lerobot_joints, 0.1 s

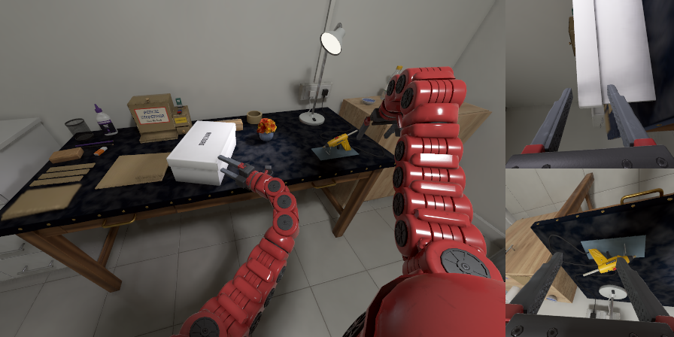R joints 68 35 -18 10 5 -37 -7, 638 -591 188, 39 -31 -87, 37 91 -16, 80. L joints -44 18 -4 15 -93 -29 159, 707 -34 103, 77 64 -2, 0 -3 -100, 52. Torso joints 412. Camera 166 -22 538, 74 -17 -65, -23 -97 0
{"right_j1.pos": 67.9, "right_j2.pos": 34.9, "right_j3.pos": -18.5, "right_j4.pos": 9.5, "right_j5.pos": 4.7, "right_j6.pos": -36.7, "right_j7.pos": -6.7, "right_grip.pos": 100, "left_j1.pos": -43.6, "left_j2.pos": 18.1, "left_j3.pos": -3.8, "left_j4.pos": 14.5, "left_j5.pos": -92.9, "left_j6.pos": -29.4, "left_j7.pos": 158.9, "left_grip.pos": 65, "t1.pos": 412.3}

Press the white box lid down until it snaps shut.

{"right_j1.pos": 67.9, "right_j2.pos": 34.9, "right_j3.pos": -18.5, "right_j4.pos": 9.6, "right_j5.pos": 4.7, "right_j6.pos": -36.8, "right_j7.pos": -6.7, "right_grip.pos": 100, "left_j1.pos": -43.0, "left_j2.pos": 18.4, "left_j3.pos": -5.2, "left_j4.pos": 16.0, "left_j5.pos": -91.7, "left_j6.pos": -29.3, "left_j7.pos": 151.5, "left_grip.pos": 65, "t1.pos": 412.3}
